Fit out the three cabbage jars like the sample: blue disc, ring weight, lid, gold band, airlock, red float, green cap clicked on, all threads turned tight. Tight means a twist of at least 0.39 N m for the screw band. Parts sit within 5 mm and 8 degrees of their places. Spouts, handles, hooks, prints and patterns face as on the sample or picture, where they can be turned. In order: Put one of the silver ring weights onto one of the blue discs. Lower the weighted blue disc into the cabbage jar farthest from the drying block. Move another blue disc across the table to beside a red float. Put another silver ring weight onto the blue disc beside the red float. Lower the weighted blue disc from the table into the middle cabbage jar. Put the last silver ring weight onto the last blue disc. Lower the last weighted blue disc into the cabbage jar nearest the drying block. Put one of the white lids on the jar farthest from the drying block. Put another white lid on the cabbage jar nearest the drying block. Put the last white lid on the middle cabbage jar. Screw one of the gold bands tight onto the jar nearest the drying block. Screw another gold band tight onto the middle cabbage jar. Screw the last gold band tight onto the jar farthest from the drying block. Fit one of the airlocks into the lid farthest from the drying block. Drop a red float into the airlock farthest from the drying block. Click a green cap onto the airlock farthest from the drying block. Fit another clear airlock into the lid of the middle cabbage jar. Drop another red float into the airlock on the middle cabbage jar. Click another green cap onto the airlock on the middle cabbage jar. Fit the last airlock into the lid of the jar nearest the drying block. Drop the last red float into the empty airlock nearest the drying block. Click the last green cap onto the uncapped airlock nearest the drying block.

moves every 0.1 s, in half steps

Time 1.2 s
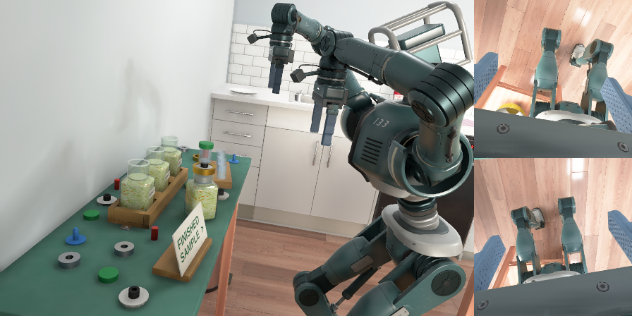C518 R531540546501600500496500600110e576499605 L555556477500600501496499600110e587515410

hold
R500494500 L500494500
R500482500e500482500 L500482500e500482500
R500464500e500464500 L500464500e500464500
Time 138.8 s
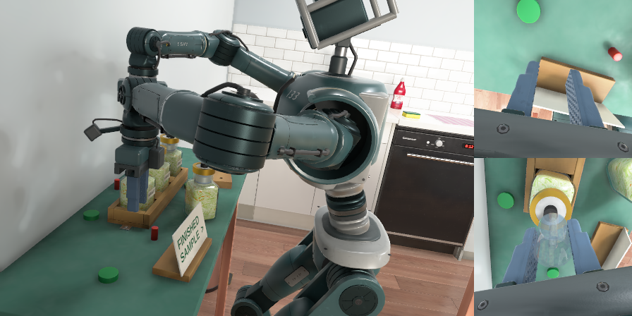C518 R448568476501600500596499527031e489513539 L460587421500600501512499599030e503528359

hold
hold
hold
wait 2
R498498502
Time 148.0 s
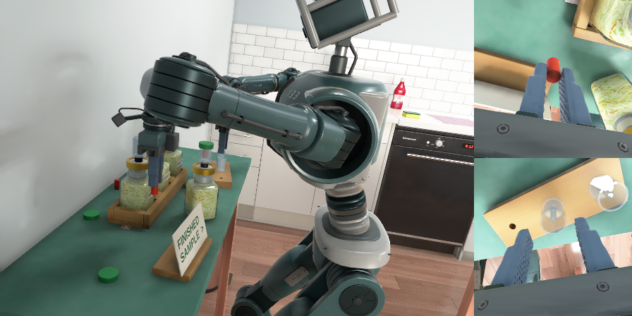C518 R497598563501600500512500599046e553539612 L461585453500600500513500599015e483521382

L475406538
L471410544
L468416550
L464420555
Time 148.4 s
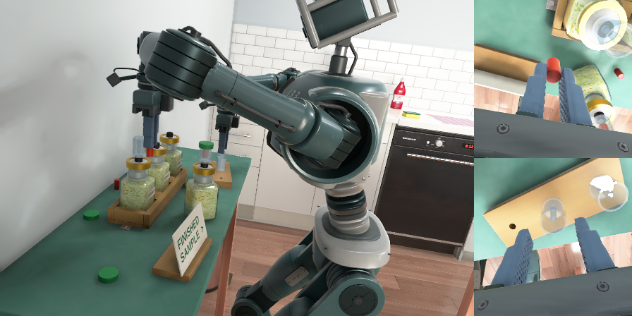C518 R497598563501600500512500599046e553539612 L455566462500600500513500599015e481513392

L461428559
L464450555
L468474548
L478502530
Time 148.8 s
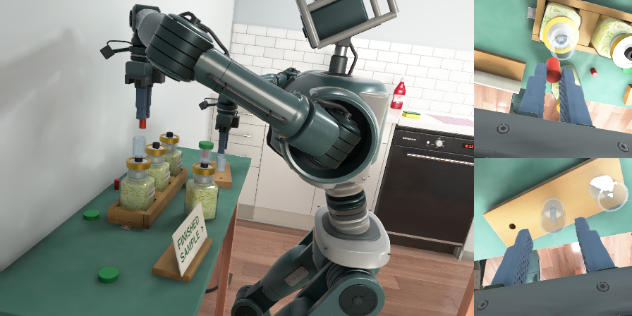C518 R497598563501600500512500599046e553539612 L448555474500600500513500599015e478509405

L489516515e497500518
L496514504
L500504502500500502500
hold
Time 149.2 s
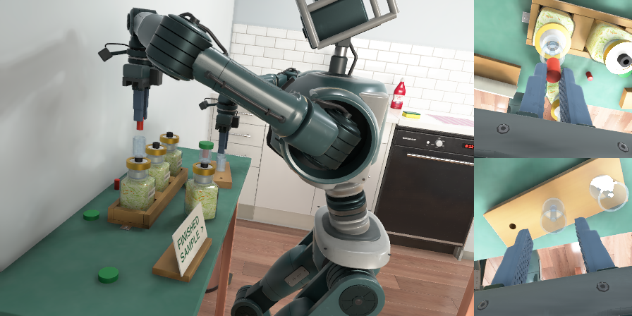C518 R497598563501600500512500599046e553539612 L446557476500600500513500599015e478509408

hold
L500510498
L500520498500500498500
L498530498
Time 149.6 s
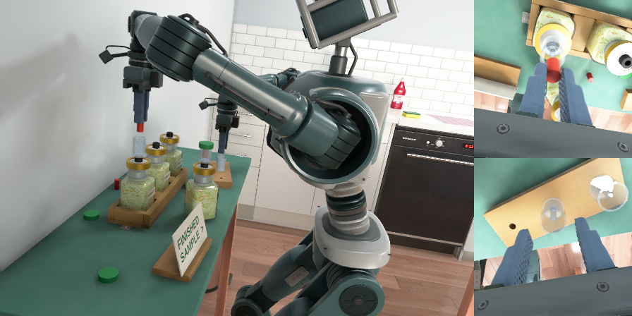C518 R497598563501600500512500599046e553539612 L447559476500600500513500599015e478510407

L498534498
L500536498
L502532500
L500522500
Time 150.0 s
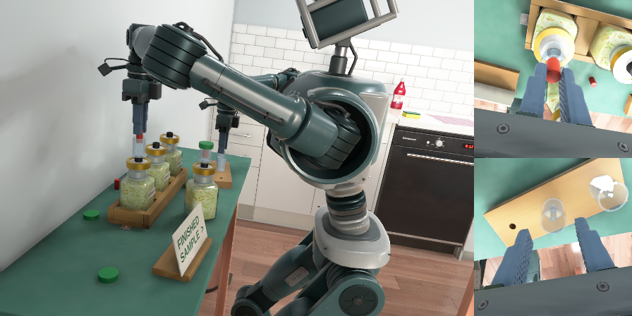C518 R497598563501600500512500599046e553539612 L447566475500600500513500599015e476513406

L500514500
hold
hold
hold
hold
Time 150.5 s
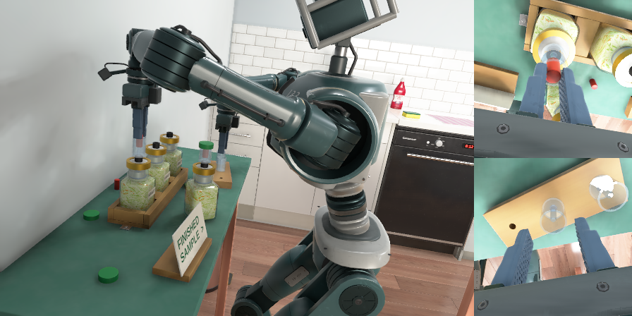C518 R497598563501600500512500599046e553539612 L447568475500600500513500599015e476514406

L500500500500500500510
L500500500500500500507
hold
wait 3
L500488500
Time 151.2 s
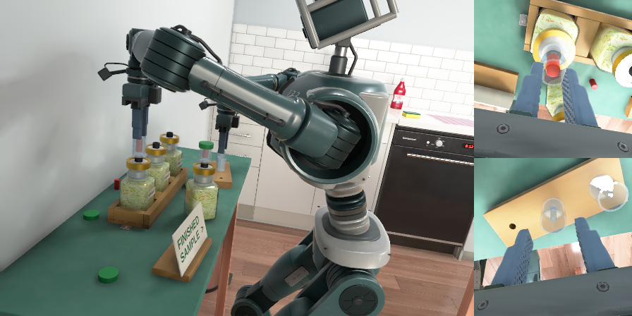C518 R497598563501600500512500599046e553539612 L447568475500600500513500599022e476514406

L496474500500500500530
L482464495500506502500
L465470489500516502500
L441502481500526504500
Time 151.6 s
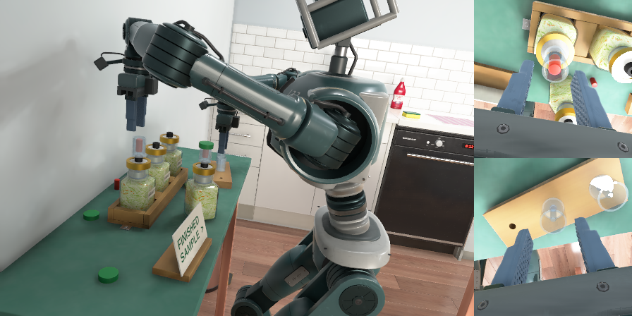C518 R497598563501600500512500599046e553539612 L443562474499600500518500598046e477512407

L423540478502532506500
L421572478502532506500e486540501
L429586479502530506500
L441598483502524506500
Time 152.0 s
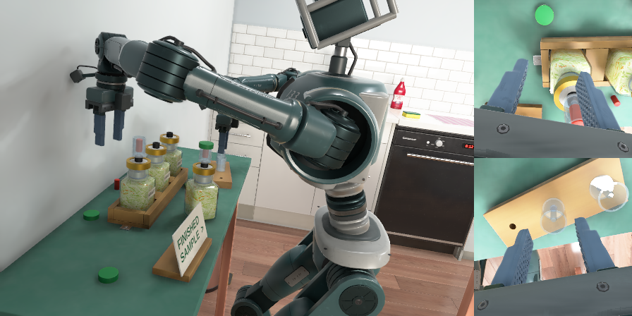C518 R497598563501600500512500599046e553539612 L428574469496600501539500592052e474520408

L453604486502520504500
L469610492502514502500
L480612494502508502500
L490606497
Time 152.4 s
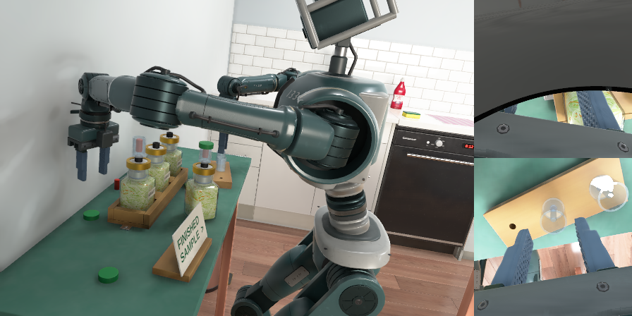C518 R497598563501600500512500599046e553539612 L420597467494600503549500587052e471532408

L496594500
L500570500
L502544500
L500518500
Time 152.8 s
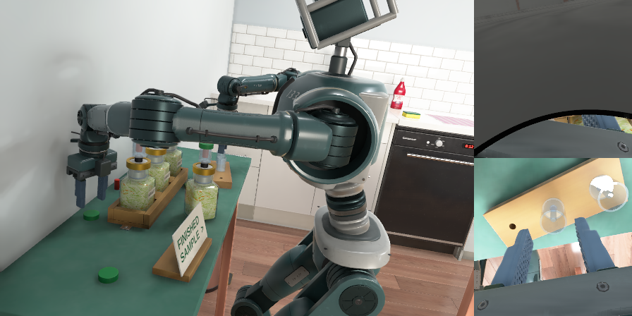C518 R497598563501600500512500599046e553539612 L420612467494600503549500587052e470540409

L500506500
hold
hold
L500510500500502500500
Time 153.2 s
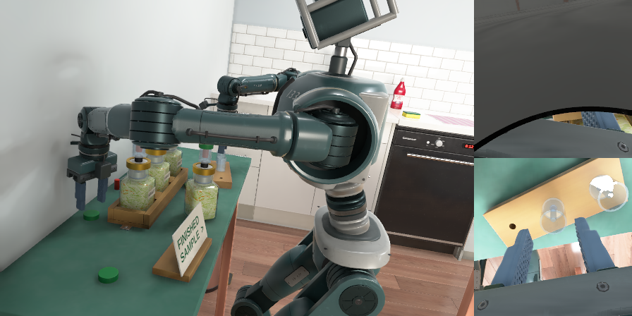C518 R497598563501600500512500599046e553539612 L420613467494600503549500587052e470541409

L500520502
L500532502e500508506
L500536500
L500530500
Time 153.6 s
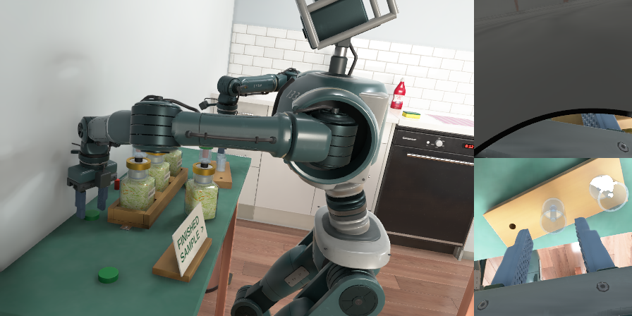C518 R497598563501600500512500599046e553539612 L420619467494600503550500587052e470543410

L500518500
hold
hold
L500500500500500500478
hold
